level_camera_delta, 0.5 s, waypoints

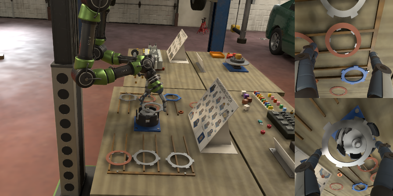R 76 701 1515, 1 100 0, -86 1 51, 126, tips 0 -66 146, 12 80 142, -12 104 128. L 50 759 1883, 0 100 0, 14 0 99, 126, tips 0 75 145, 12 -74 147, -12 -74 146. Base. Camera 1650, 2 40 92, 100 -5 0

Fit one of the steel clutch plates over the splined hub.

R476525520500506501500t500511502i500485505m500500500 L500500500499500500500t500500500i500500500m500500500 B500500500
